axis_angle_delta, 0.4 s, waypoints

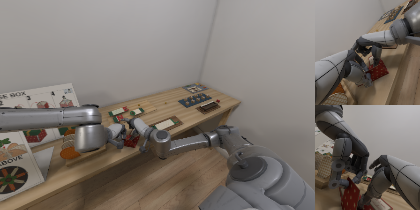R 574 -98 63, 59 48 -65, 72 3 69, 71, tips 9 -7 134, 16 112 134, 7 47 80, -11 44 71. L 519 -62 53, 10 -8 -99, -81 57 -13, 0, tips 19 -45 122, 20 -57 123, 7 -48 68, -11 -47 60. Base. Camera 131 -45 512, 72 -41 -56, -50 -87 0

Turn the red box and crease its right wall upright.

right position: -1.5 -1.7 1.7; rotation: -0.03 -0.18 0.98 0.5; gripper: 7.5; thumb: -0.1 -0.5 -0.2; ring: 0.0 0.0 0.0
left position: 0.0 -0.1 0.0; rotation: -0.25 -0.90 -0.35 0.5; thumb: 0.1 -1.1 -0.5; index: 0.1 1.0 -0.6; middle: 0.0 0.1 0.0; ring: 0.0 0.0 0.0
base: 0.0 -0.1 0.0
